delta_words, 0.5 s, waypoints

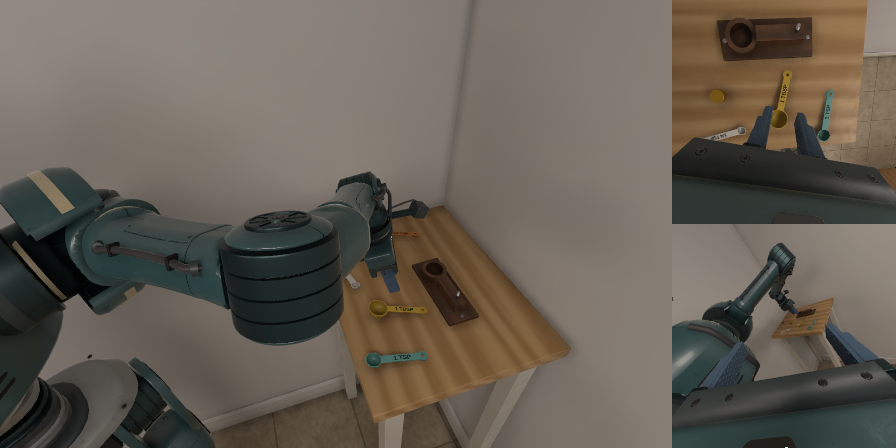R -347 266 -78, 63 12 77, 70 33 -63, 110. L 64 518 444, 26 97 -1, -1 -1 -100, 32. Base. Camera 631, -5 64 76, 100 8 0

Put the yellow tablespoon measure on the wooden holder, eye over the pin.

R right 0 L left 7 down 48 away 1 tipright 15 B500500500
